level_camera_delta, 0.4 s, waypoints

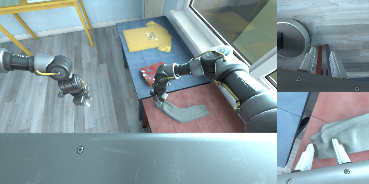R 139 756 337, 6 100 -4, 79 -7 -61, 43. L -301 629 275, 0 100 0, 0 0 100, 34. Base. Head 0 61. Camera 1551, 0 88 48, 100 0 0

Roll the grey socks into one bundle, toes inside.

R501502500500500499480 L500500500 B500500500 E500500
